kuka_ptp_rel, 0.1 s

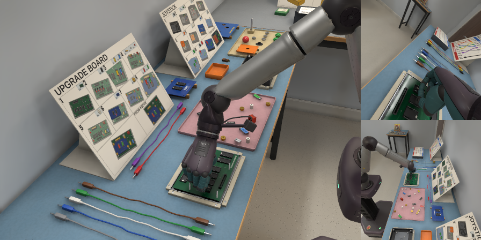R joints -10 32 7 98 45 47 -103, 486 240 17, 0 0 -100, 2 100 0, 0, tips 18 40 106, 19 50 107, 7 43 66, -9 40 59, -21 39 54. Torso joints 596. Base. Camera 276 859 693, 33 -75 -57, -92 -39 -3

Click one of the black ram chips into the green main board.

PTP_REL {A1 0.05, A2 0.21, A3 0.08, A4 0.03, A5 0.08, A6 -0.20, A7 -0.19}
GRIP(0.5)
SET_middle({middle_x 0.0, middle_y 0.0, middle_z -1.3})
SET_ring({ring_x 0.1, ring_y 0.9, ring_z -1.1})
